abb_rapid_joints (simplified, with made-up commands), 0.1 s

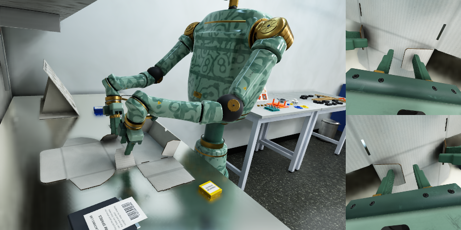R joints 39 10 -40 64 77 -92 53, 505 -61 969, 4 40 -92, -6 92 40, 45. L joints 37 11 -37 68 75 -92 56, 501 71 968, 7 -40 -91, 0 91 -41, 45. Torso joints 529. Base. Camera 721 748 1353, -49 -81 -33, -87 49 10
T_ROB_R: MoveAbsJ [39.5,9.5,-39.7,64.2,76.8,-92.3,52.5], v10, fine, tool0;
T_ROB_R: g_MoveTo 45.2;
T_ROB_L: MoveAbsJ [36.6,10.7,-37.3,68.2,74.7,-92.3,55.8], v10, fine, tool0;
T_ROB_L: g_MoveTo 45.5;
Set_torso [528.9];
Set_base [0.0,0.0,0.0];

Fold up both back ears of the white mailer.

T_ROB_R: MoveAbsJ [40.6,12.3,-40.9,69.0,77.2,-99.0,59.0], v200, fine, tool0;
T_ROB_L: MoveAbsJ [37.6,13.6,-38.3,72.9,75.5,-99.2,62.1], v200, fine, tool0;
Set_base [-0.1,-0.1,0.0];
